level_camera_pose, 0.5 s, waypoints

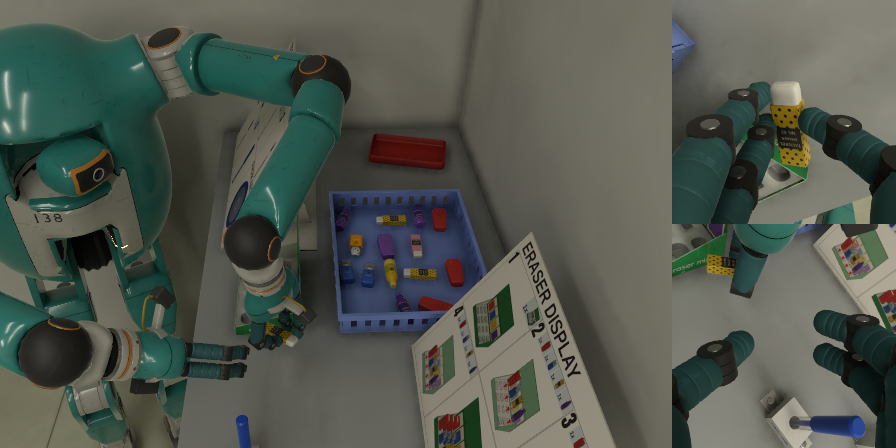R -140 690 531, 65 60 46, 75 -41 -53, 37, tips 0 -28 145, 12 26 147, -12 26 146. L -69 779 648, 13 97 18, -66 22 -72, 14, tips 0 18 143, 12 -15 156, -12 -12 156. Base. Camera 862, 1 65 76, 100 -2 0
R465672383565560546575459447037t500500500i500500500m500500500 L483695412513597518434522428014t500500500i500500500m500500500 B500500500

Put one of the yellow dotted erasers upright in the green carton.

R471667391565568533576444467036m500499500 L487684412505599490477492403000t500495498i500502500m500502499
